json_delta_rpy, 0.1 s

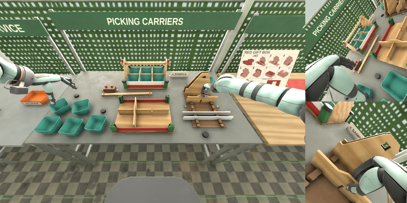R 632 -340 77, 1 0 -100, 100 0 1, 16, tips 13 25 105, 17 54 105, 3 53 105. L 442 360 273, -1 0 -100, -94 34 1, 81, tips 13 10 103, 18 -89 104, 3 -90 105. Base. Head 0 42. Camera 136 0 577, 66 0 -75, 0 -100 0

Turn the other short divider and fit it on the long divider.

{"right": {"grip": 0.08, "thumb": {"thumb_x": 0.0, "thumb_y": 2.0, "thumb_z": 0.0}, "index": {"index_x": 0.0, "index_y": -2.0, "index_z": 0.0}, "middle": {"middle_x": 0.0, "middle_y": -2.0, "middle_z": 0.0}}}
